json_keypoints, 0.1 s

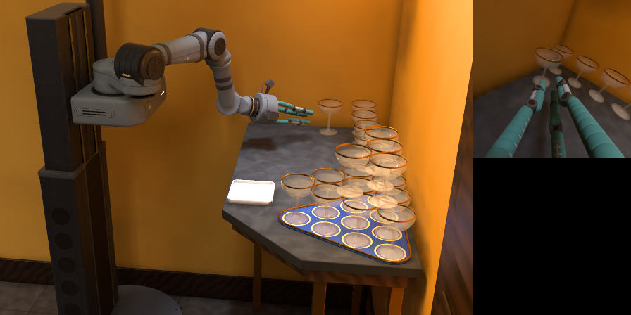R 582 387 82, 83 49 -28, 46 -30 83, 25. Base. Camera 672 -1604 801, -15 90 -40, 99 17 1
{"arm": {"points": [482.9, 328.1, 115.7, 571.6, 393.8, 63.6, 592.4, 380.1, 101.1]}, "base": [0.0, 0.0, 0.000]}

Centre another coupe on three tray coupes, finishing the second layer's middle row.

{"arm": {"points": [483.8, 342.2, 112.9, 570.8, 410.0, 60.6, 592.0, 396.7, 98.1]}}
